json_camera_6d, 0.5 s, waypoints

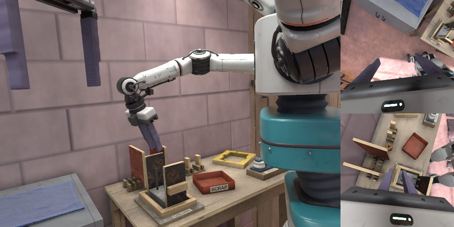R -56 128 882, 35 86 37, 66 5 -75, 34. L -167 -52 355, 6 99 12, 37 -14 92, 128. Base. Camera 431, -6 -99 -12
{"right": {"position": [-0.056, 0.128, 0.882], "rotation": [0.661, -0.510, 0.550, 0.661, 0.050, -0.748], "gripper": 0.034}, "left": {"position": [-0.167, -0.052, 0.355], "rotation": [-0.925, 0.011, 0.380, 0.375, -0.137, 0.917], "gripper": 0.128}, "base": [0.000, 0.000, 0.000]}

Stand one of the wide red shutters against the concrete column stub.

{"right": {"position": [-0.063, 0.120, 0.924], "rotation": [0.271, -0.376, 0.886, 0.954, -0.019, -0.300], "gripper": 0.034}, "left": {"position": [-0.167, -0.052, 0.355], "rotation": [-0.925, 0.011, 0.380, 0.375, -0.137, 0.917], "gripper": 0.128}, "base": [0.000, 0.000, 0.000]}
